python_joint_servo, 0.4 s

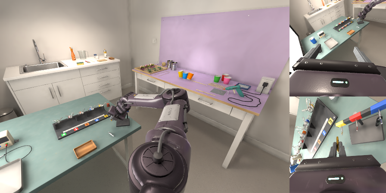R joints 90 102 -109 77 -31 2 -28, 423 -746 78, 58 -29 -76, -81 -18 -55, 7. L joints 55 57 -24 124 -62 14 -113, 470 65 380, 34 -86 -39, -92 -22 -32, 110. Torso joints 653. Camera 70 -92 632, 16 -87 -47, -98 -18 0
right.servo_j([1.573, 1.788, -1.910, 1.341, -0.533, 0.039, -0.484])
right.gripper.move(0.007)
left.servo_j([0.955, 1.000, -0.412, 2.160, -1.087, 0.240, -1.976])
left.gripper.move(0.110)
torso.move(0.653)

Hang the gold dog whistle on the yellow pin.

right.servo_j([1.694, 1.839, -1.931, 1.350, -0.655, 0.040, -0.059])
right.gripper.move(0.000)
